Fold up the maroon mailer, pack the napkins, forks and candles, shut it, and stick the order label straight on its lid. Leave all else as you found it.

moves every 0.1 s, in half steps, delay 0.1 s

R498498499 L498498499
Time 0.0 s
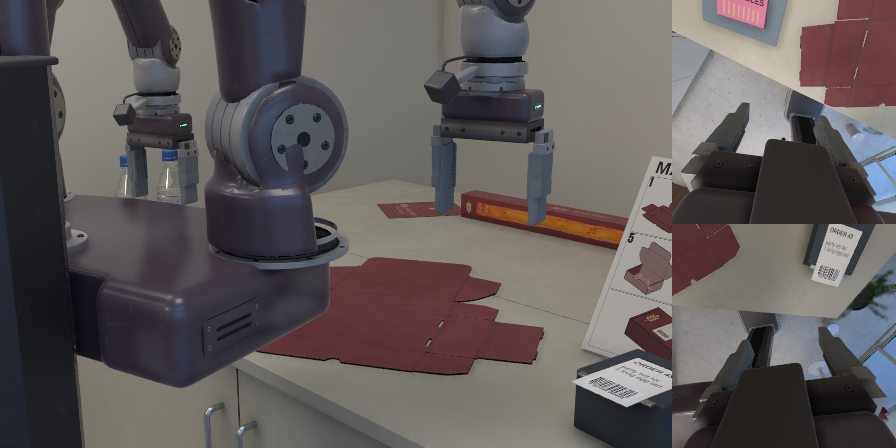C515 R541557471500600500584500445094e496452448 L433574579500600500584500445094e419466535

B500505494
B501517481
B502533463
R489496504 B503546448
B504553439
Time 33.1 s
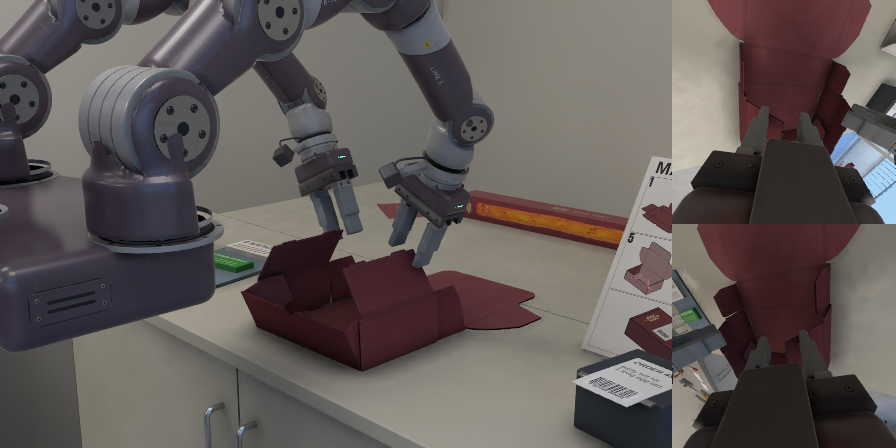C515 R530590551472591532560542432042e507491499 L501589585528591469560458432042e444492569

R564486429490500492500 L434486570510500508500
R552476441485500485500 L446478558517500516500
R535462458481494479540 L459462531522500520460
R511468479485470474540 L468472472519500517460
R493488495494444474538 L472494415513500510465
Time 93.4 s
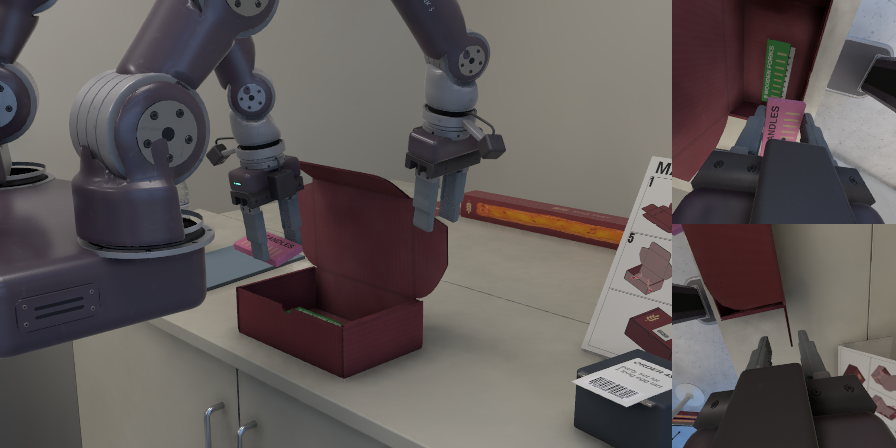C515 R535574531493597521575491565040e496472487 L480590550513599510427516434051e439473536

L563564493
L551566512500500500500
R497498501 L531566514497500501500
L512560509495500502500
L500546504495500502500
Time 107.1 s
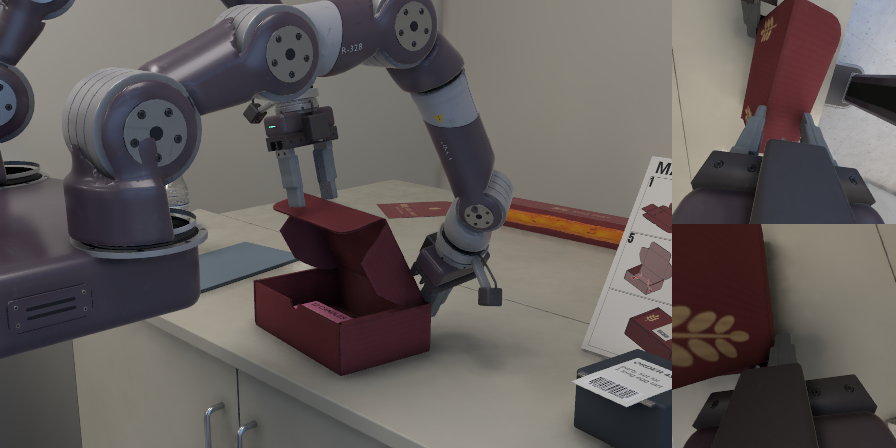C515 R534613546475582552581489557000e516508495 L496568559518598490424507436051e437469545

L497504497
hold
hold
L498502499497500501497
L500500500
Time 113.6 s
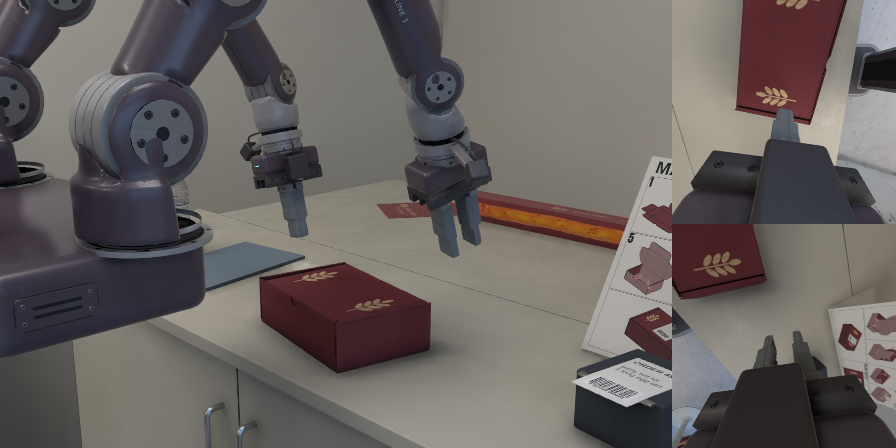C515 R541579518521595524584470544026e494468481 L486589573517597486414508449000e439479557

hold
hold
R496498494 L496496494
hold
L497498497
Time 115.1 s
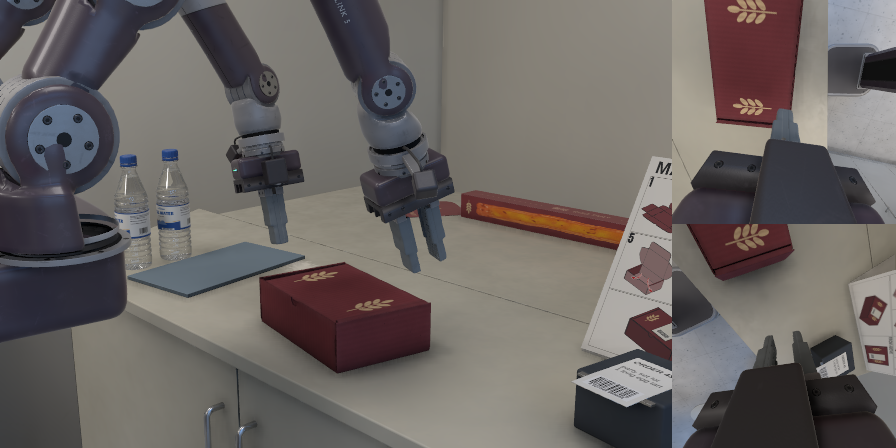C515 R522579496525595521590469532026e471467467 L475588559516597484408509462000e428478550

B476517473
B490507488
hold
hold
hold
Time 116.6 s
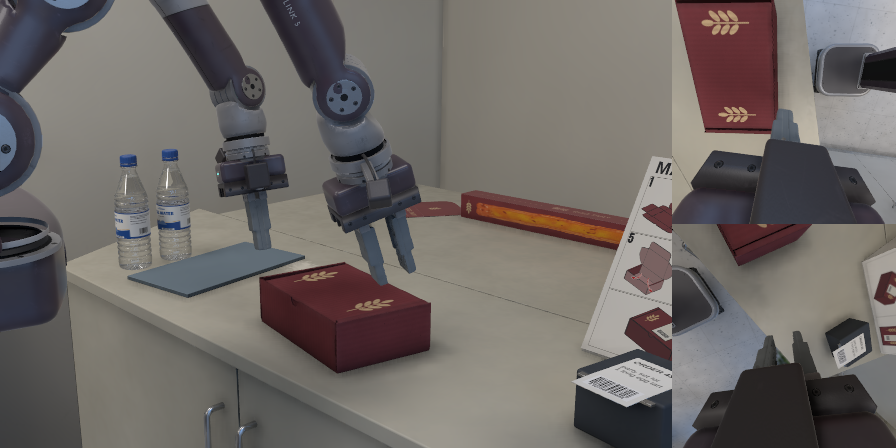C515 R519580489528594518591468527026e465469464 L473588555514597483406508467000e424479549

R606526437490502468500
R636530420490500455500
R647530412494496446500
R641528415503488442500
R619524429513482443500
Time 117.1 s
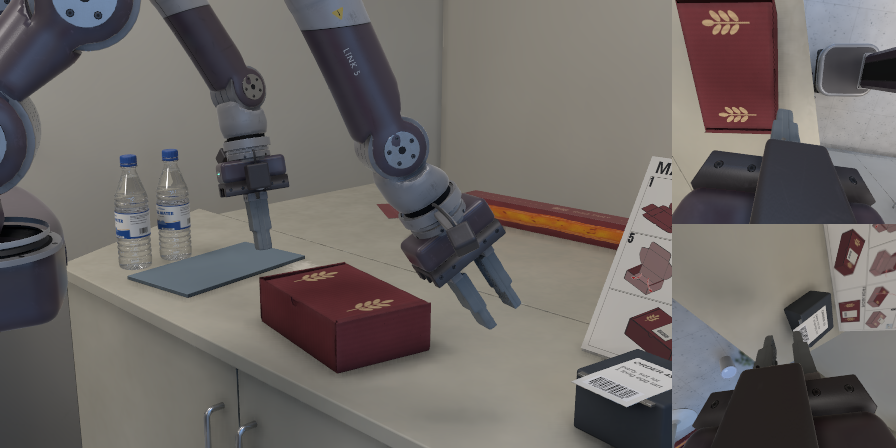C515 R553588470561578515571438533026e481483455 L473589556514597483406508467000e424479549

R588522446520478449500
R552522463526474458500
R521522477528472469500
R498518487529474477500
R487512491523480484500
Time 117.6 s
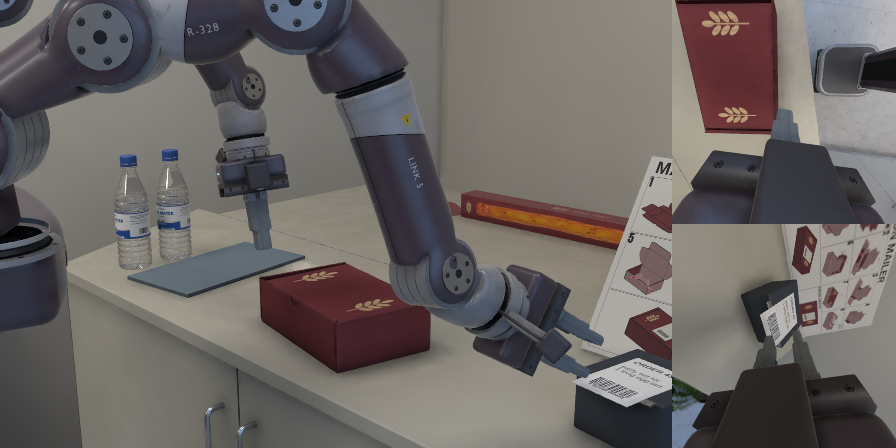C515 R566595461575548545540412528026e492504438 L473589555514597483406508467000e424479549

R487504495514488492500
hold
R496498501
hold
hold
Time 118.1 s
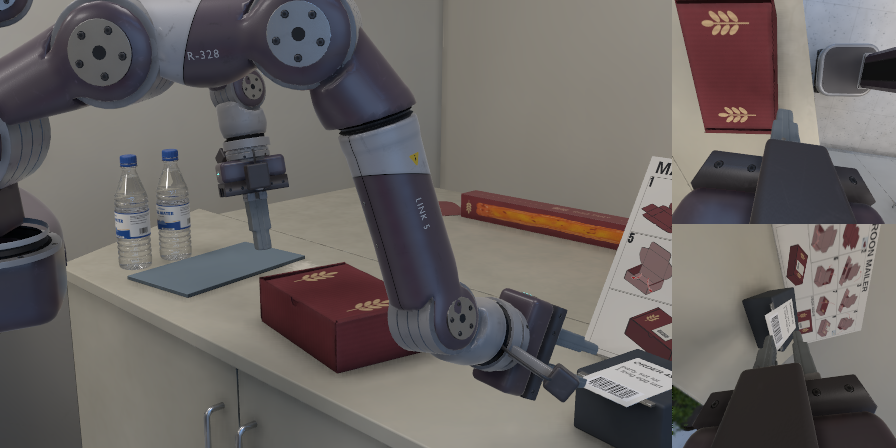C515 R564596460574543551535410524026e493507435 L473589555514597483406508467000e424479549

hold
hold
R497496504
hold
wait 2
R500516498509502487500
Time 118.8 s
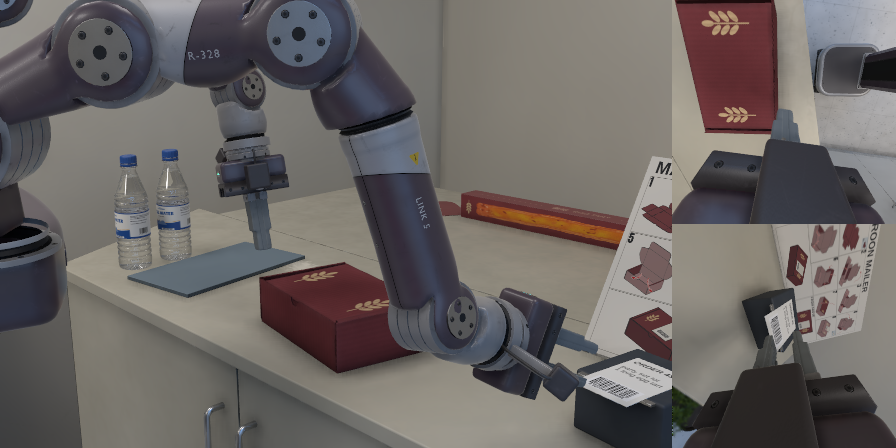C515 R564596460574543551535410524026e493507435 L473589555514597483406508467000e424479549

R505534495517504477500
R511540496520504471500
R516534499517504473500
R526522511514504478500
R536510525509502485494
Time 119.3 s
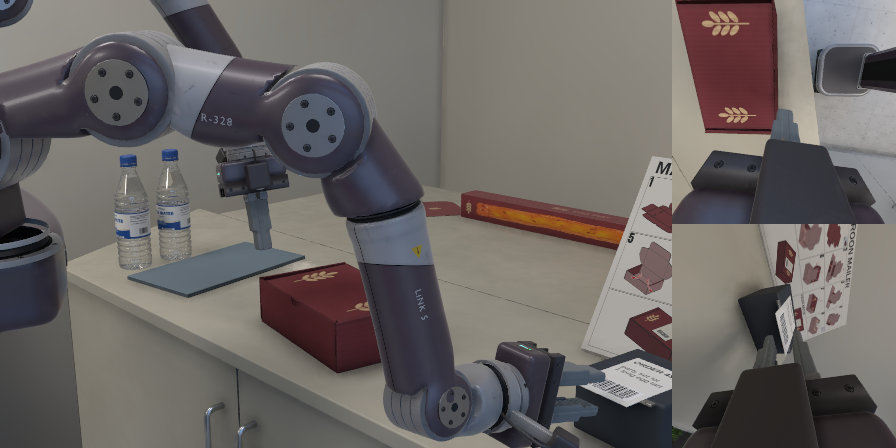C515 R569605461582519554516402510026e496529434 L473589555514598483406508467000e424479549

R532502524
R517498516
R507496505500502498500
hold
hold
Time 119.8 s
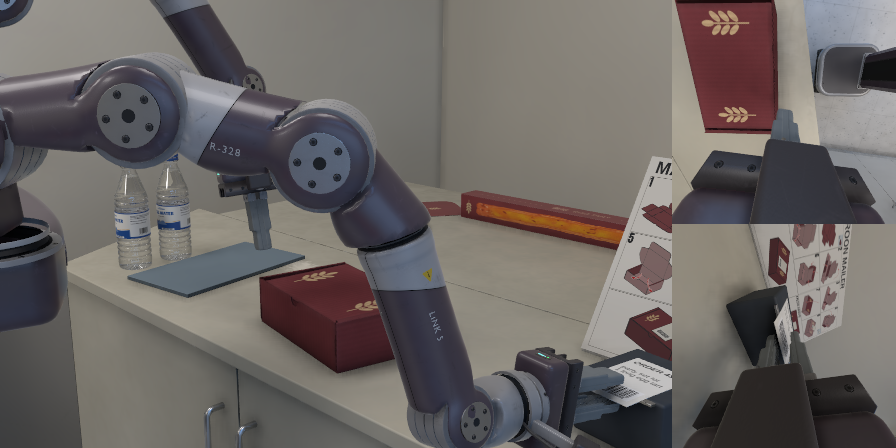C515 R574605464583515553513401508020e496534437 L473589555514597483406508467000e424479549

R498496502
R498496502500500500480
hold
hold
hold
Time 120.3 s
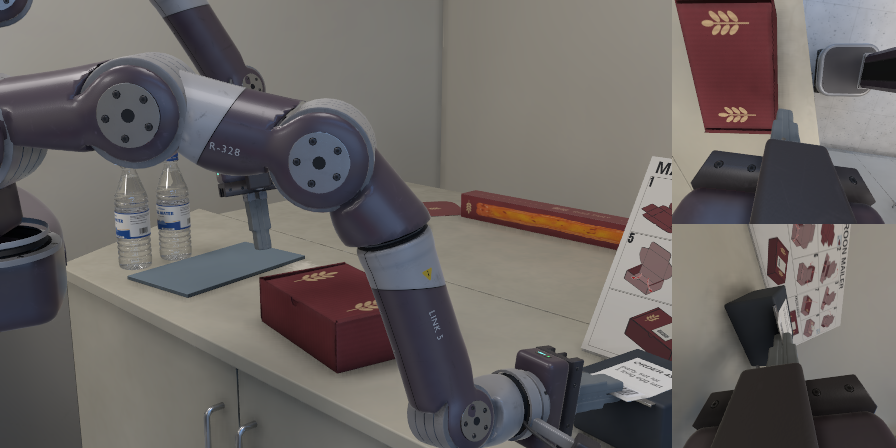C515 R574605464583515553512401508000e496533437 L473589555514597483406508467000e424479549

hold
hold
R496490501 L512498525504494499500
R494476499 L523498549509488498500
R494456499502500498500 L529500563509486496500
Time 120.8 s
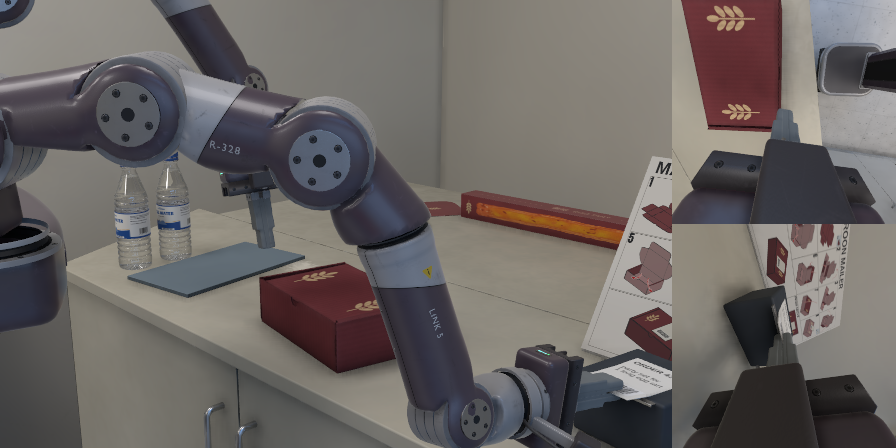C515 R574603464583515553513401508000e496531437 L476589560515598486408509463000e425480550

R492436500 L529500563509486494500
R484418511503500496500 L527498562511486496500
R471410523503500496500 L529498561511484496500
R450436549 L529498563511484494500
R431470572500500498500 L525498560511486494500
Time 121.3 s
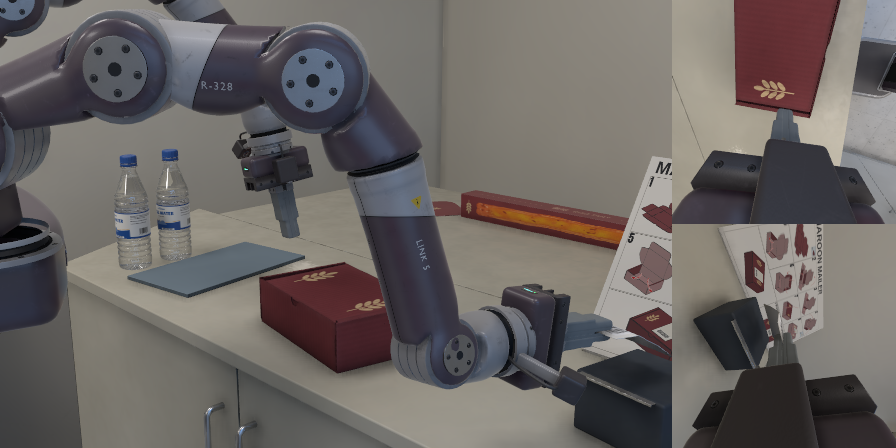C515 R568585469584512553511401506000e494513440 L484589576520598497414517452000e427485555

R421492585e495478568 L515498538e504512509
R418498586
R419498584500500498500
R421498583
R419498584 L498498500
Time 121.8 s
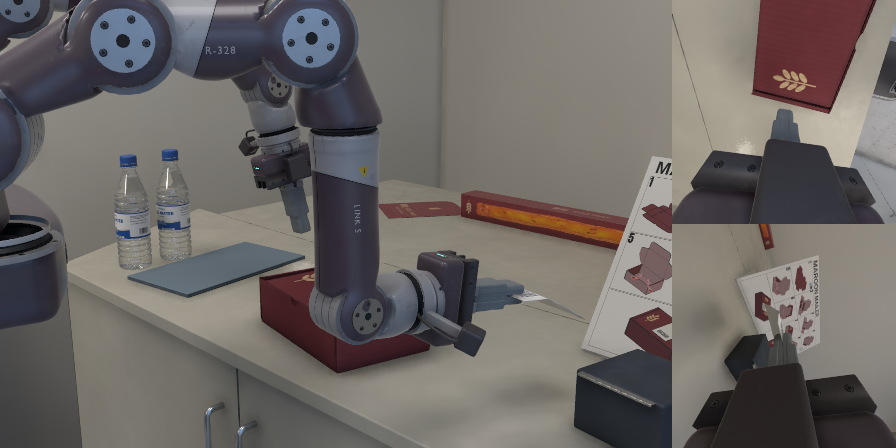C515 R548584491585512552510401506000e490508460 L487589581522598501416519450000e428486557

R418498586500502498500
R418500586
R421500585
R419498584502500500500
R419498582502502500500
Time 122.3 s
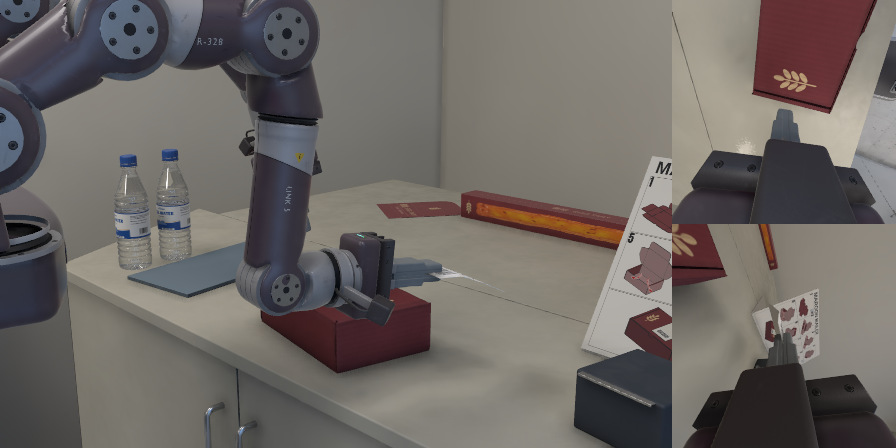C515 R527584514585512551510401506000e478508485 L487589581522598501416519450000e428486557

R419498582
R421498583
R421500583
R425500581500502500500
R437502575
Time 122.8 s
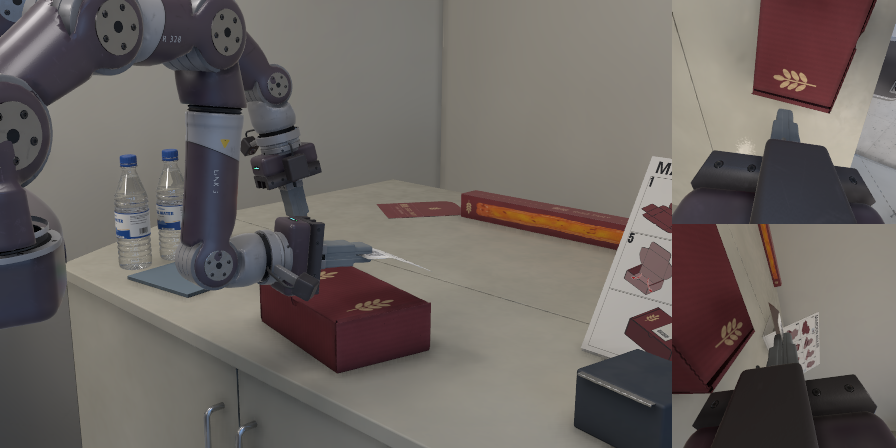C515 R507585536586511550510401506000e455509506 L487589581522598501416519450000e428486557

R450504570500500502500
R463508564
R473508558498500502500
R483506535498500502500
hold
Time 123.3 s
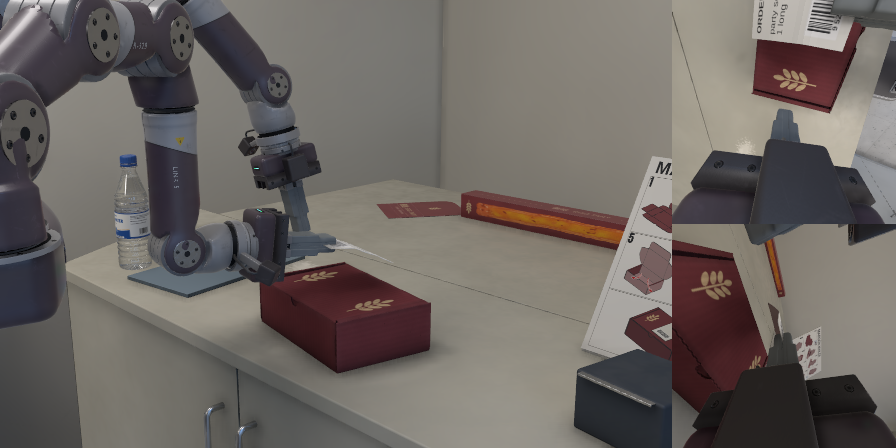C515 R499587552586513549511401507000e443511514 L487589581522598501416519450000e428486557

hold
R499498496
hold
hold
R501498496
L500498498
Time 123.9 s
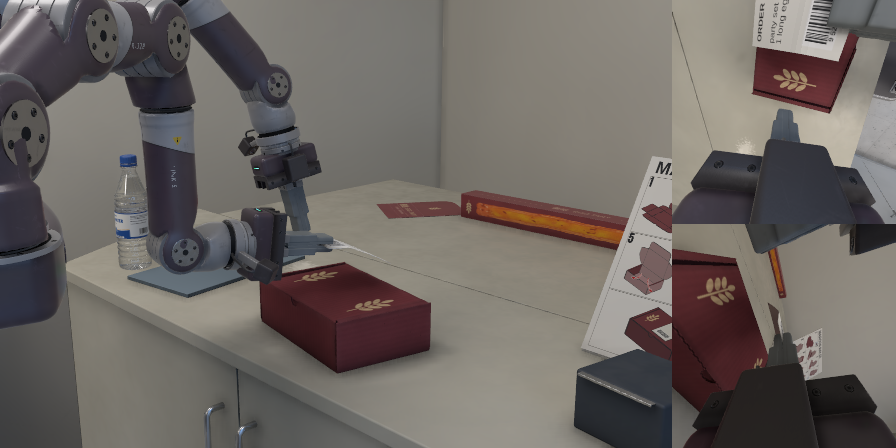C515 R498587552586513549511401507000e443511514 L487589581522598501416519450000e428486557

R501498496 L501498496
hold
hold
hold
R502514498500500502500
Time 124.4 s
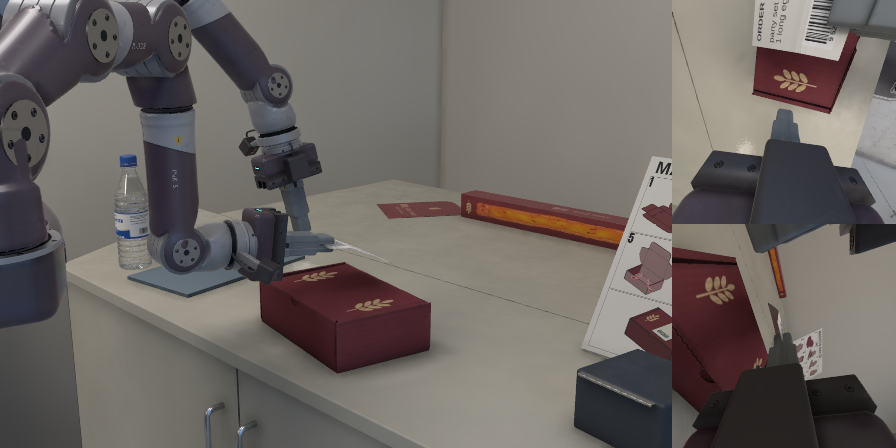C515 R499587552586513549511401507000e443511513 L487589581522598501416519450000e428486557

R503530496499500504500 L503498494
R495534493 L530502481
R488528490 L559506467500498500500
R486528487498500502500 L575506459
R486526489497498504500 L575508457
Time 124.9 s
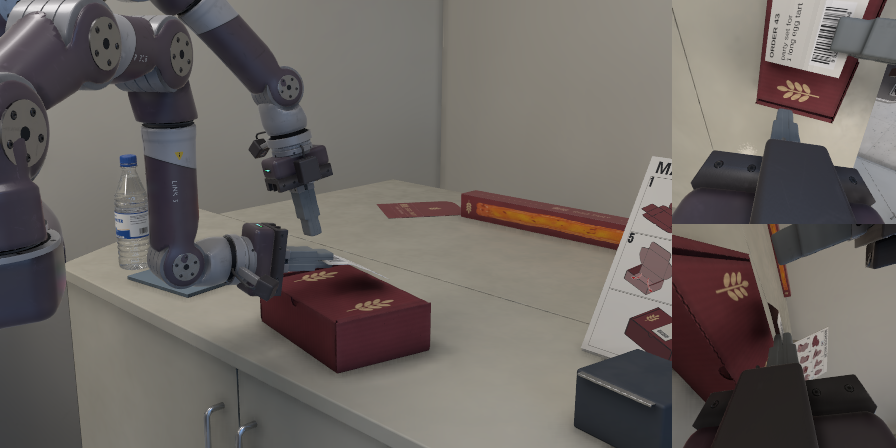C515 R498594551586515549513401507000e443517515 L495590577522598501416519449000e434492553

R487524491 L570516454
R489520494 L561526449
R493516495 L547540446
R495514495 L536548448
R497508495 L519540465
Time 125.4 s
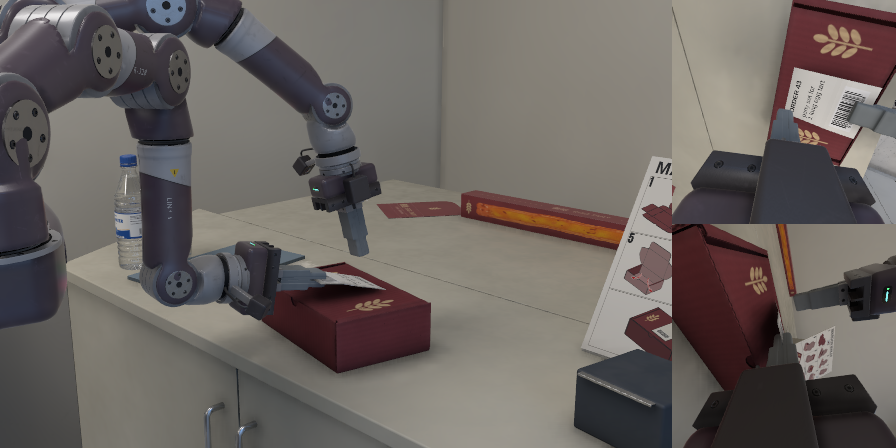C515 R495600550585517550514401509000e442522515 L511597565521598501416519449000e443505547

L507528485
L500518498
L498514500500500500500
L498508500
hold
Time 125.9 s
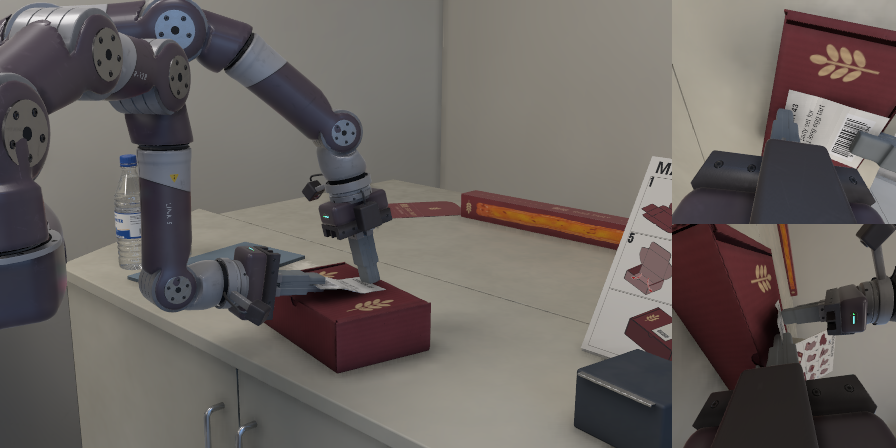C515 R495601549585517550514401509000e442522515 L513604562521598501416519449000e445509546

hold
hold
R496498497502502500514
hold
R498498498500500500500
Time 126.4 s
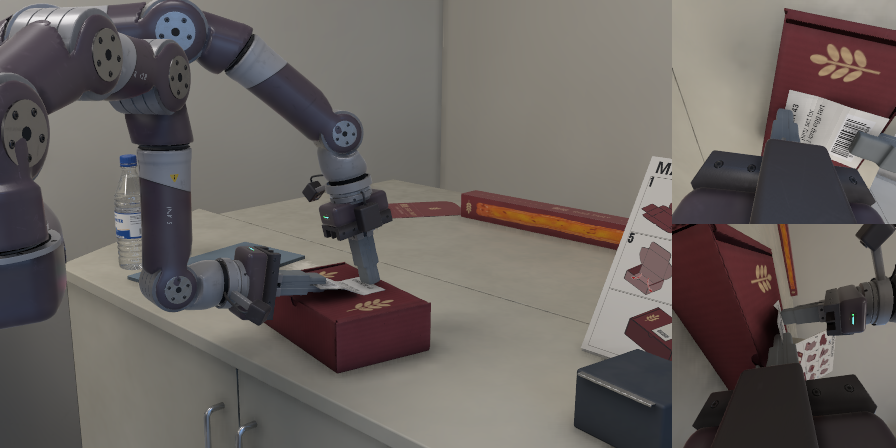C515 R495601549586517549515401508015e441522516 L513604562521598501416519449000e445510546

hold
hold
hold
hold
R489498494
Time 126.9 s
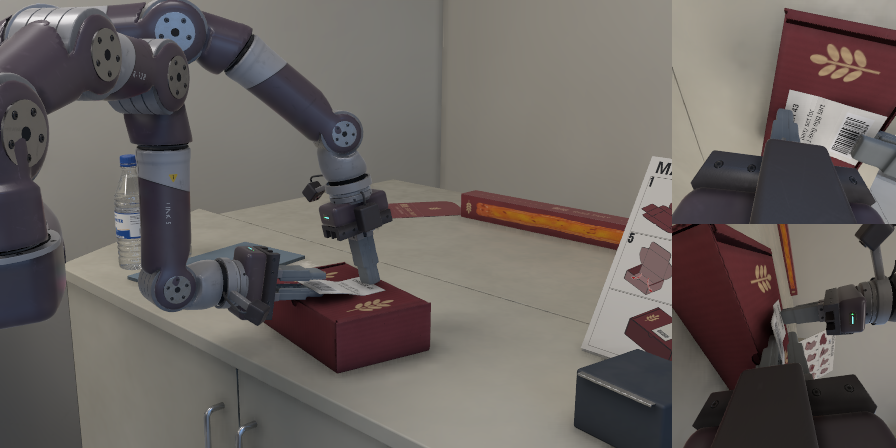C515 R495601549585517549515401508014e442522515 L513604562521598501416519449000e445510546

R471496482
R455498471
R451500470500500502500
R460510476499500504500
R480526488497500504500
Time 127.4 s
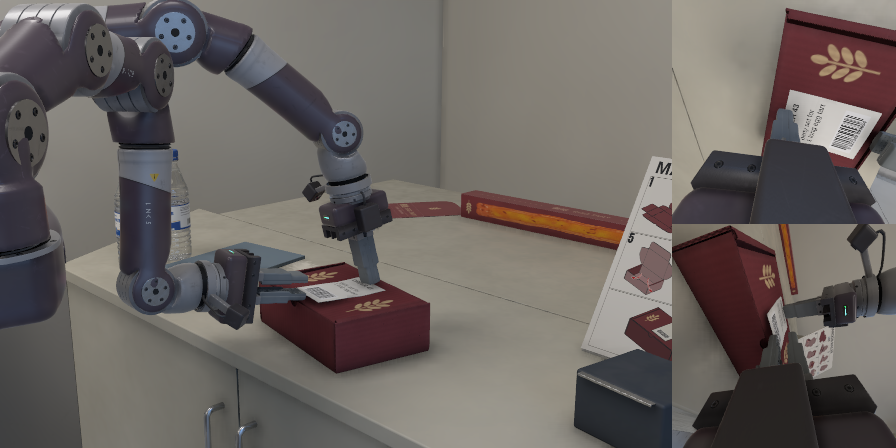C515 R487601545585518549515402509014e436522516 L513604562521598501416519449000e445510546

R498530498497500504500
R509520506497500504500
R509508504
R504500501500500502500
hold
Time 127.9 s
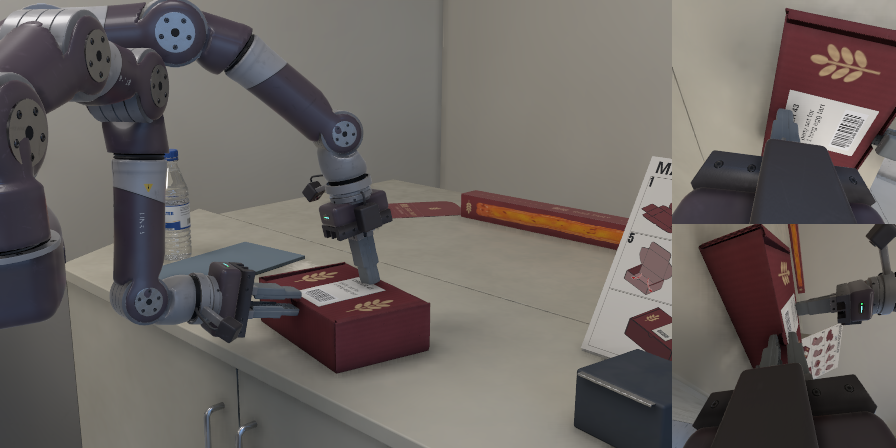C515 R486606544585521549518402511014e435525517 L513604562521598501416519449000e445510546

hold
L494502497
L493500495
L482502488
L469502482
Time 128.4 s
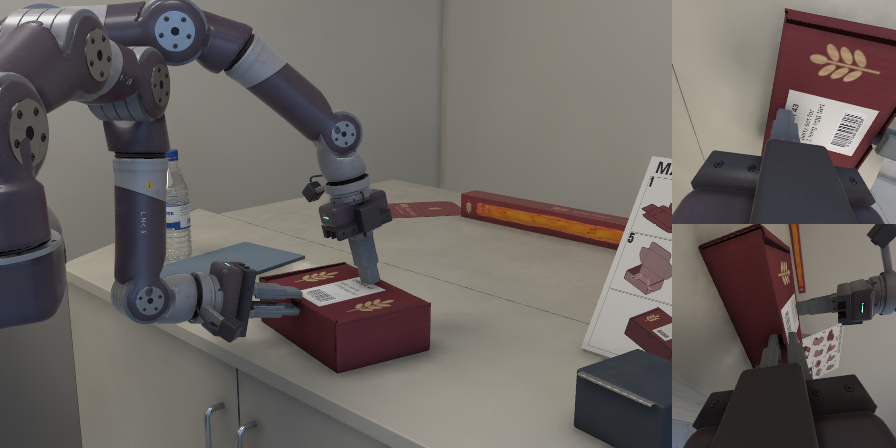C515 R486606544585522549519402511014e435525517 L513604561522598501416519449000e444508546

L458504476
L454504473
L455504471
L455504471
L454504473
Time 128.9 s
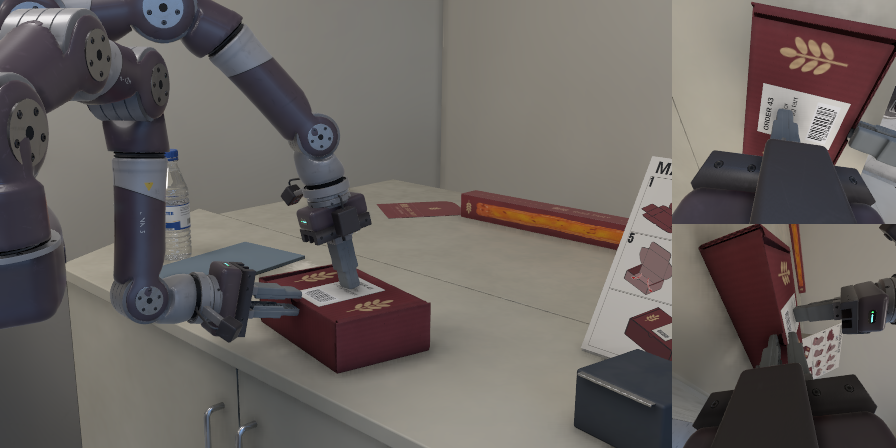C515 R486606544585522549519402511014e435525517 L503604556522597501416520449000e441500543

L454504473
L458504476500500502500
L464504477
L471504482
L478504488
